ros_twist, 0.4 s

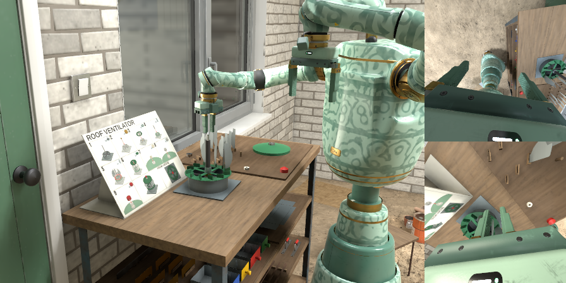R 498 -375 188, 0 -1 -100, -95 -31 0, 22. L 422 260 433, 0 0 -100, 43 -90 0, 110. Base. Camera 1010 1202 621, -30 -91 -28, -95 32 0

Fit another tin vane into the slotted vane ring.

right_twist: {linear: {x: -0.094, y: -0.221, z: -0.067}, angular: {x: 0.01, y: -0.01, z: -0.21}}
right_gripper: {position: 0.022}
left_twist: {linear: {x: 0.000, y: 0.000, z: 0.000}, angular: {x: 0.00, y: 0.00, z: 0.00}}
left_gripper: {position: 0.110}
cmd_vel: {linear: {x: 0.000, y: 0.000}, angular: {z: 0.000}}
